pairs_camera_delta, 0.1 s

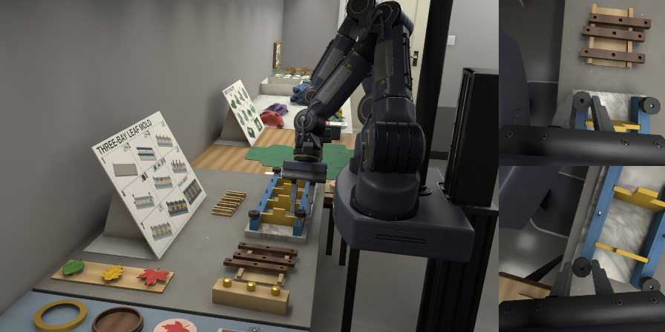R 209 -1 1583, 1 100 7, -98 3 -19, 29. L 131 110 1230, -12 98 -13, -98 -9 19, 28. Base. Camera 570, 3 -95 -31

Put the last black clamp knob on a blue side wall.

R: position x=-1 y=+4 z=+2 rotation rx=+0.0 ry=+0.1 rz=+0.1 grip=-28 | L: position x=+0 y=+5 z=+2 grip=-28 | base forward=+0 left=+0 turn_left=+0.0
